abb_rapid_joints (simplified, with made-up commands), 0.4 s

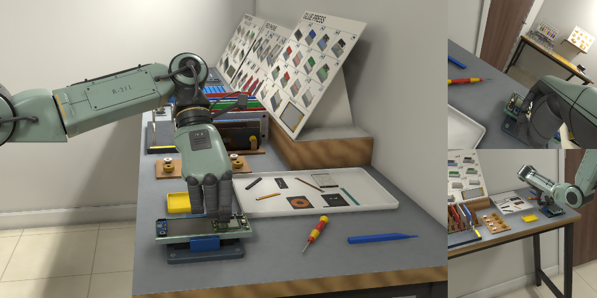R joints 6 16 84 -41 -104 100, 560 -188 36, 8 -8 -99, -39 -92 4, 0, tips 22 42 129, 25 68 131, 8 52 84, -13 49 75. Torso joints 745. Base. Camera 201 -787 425, 49 80 -35, 85 -52 0
MoveAbsJ [5.8,16.5,84.3,-40.6,-104.5,99.9], v10, fine, tool0;
g_MoveTo 0.0;
Set_thumb [22.2,41.8,128.9];
Set_index [24.7,67.5,131.1];
Set_middle [7.8,52.5,84.4];
Set_ring [-13.3,48.6,74.7];
Set_torso [744.9];
Set_base [0.0,0.0,0.0];

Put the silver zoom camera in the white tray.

MoveAbsJ [6.1,18.5,84.8,-40.7,-108.5,96.1], v50, fine, tool0;
Set_thumb [22.4,47.0,126.6];
Set_index [25.5,61.7,127.8];
Set_middle [7.9,52.5,78.7];
Set_ring [-13.3,49.8,70.3];
Set_base [0.1,0.0,0.0];
